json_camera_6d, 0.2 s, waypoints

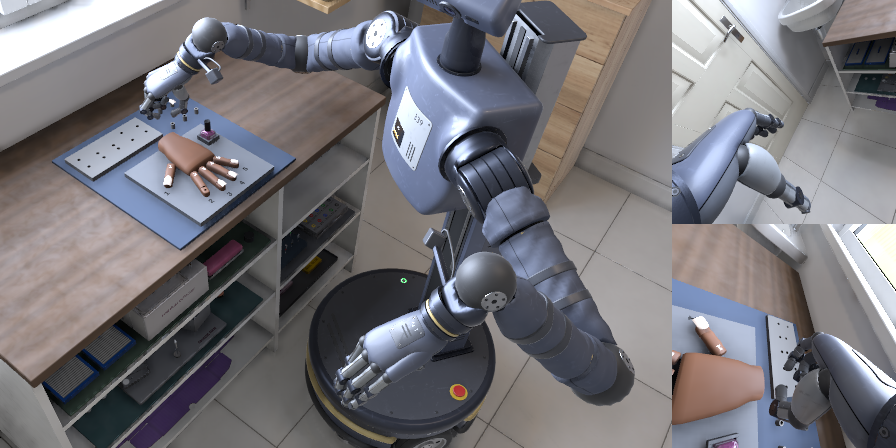R -386 -240 1465, -16 63 76, -90 21 -37, 11, tips 18 28 107, 17 65 108, 6 43 74, -10 40 66, -21 39 59. L 63 211 912, -8 68 73, 95 -17 27, 96, tips 15 12 123, 21 -106 124, 4 -106 125, -13 -107 122, -28 -104 102. Base. Camera 1032, 8 -68 -73
{"right": {"position": [-0.386, -0.240, 1.465], "rotation": [0.396, 0.743, -0.540, -0.905, 0.214, -0.368], "gripper": 0.011, "thumb": [0.018, 0.028, 0.107], "index": [0.017, 0.065, 0.108], "middle": [0.006, 0.043, 0.074], "ring": [-0.010, 0.040, 0.066], "little": [-0.021, 0.039, 0.059]}, "left": {"position": [0.063, 0.211, 0.912], "rotation": [-0.310, -0.711, 0.632, 0.947, -0.172, 0.272], "gripper": 0.096, "thumb": [0.015, 0.012, 0.123], "index": [0.021, -0.106, 0.124], "middle": [0.004, -0.106, 0.125], "ring": [-0.013, -0.107, 0.122], "little": [-0.028, -0.104, 0.102]}, "base": [0.000, 0.000, 0.000]}

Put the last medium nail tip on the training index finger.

{"right": {"position": [-0.406, -0.314, 1.532], "rotation": [0.636, 0.674, -0.376, -0.749, 0.420, -0.513], "gripper": 0.012, "thumb": [0.018, 0.028, 0.106], "index": [0.018, 0.064, 0.107], "middle": [0.006, 0.043, 0.074], "ring": [-0.010, 0.041, 0.065], "little": [-0.021, 0.039, 0.060]}, "left": {"position": [0.063, 0.211, 0.912], "rotation": [-0.311, -0.710, 0.632, 0.947, -0.172, 0.272], "gripper": 0.096, "thumb": [0.015, 0.012, 0.123], "index": [0.021, -0.106, 0.124], "middle": [0.004, -0.106, 0.125], "ring": [-0.013, -0.107, 0.122], "little": [-0.028, -0.104, 0.102]}, "base": [0.000, 0.000, 0.000]}
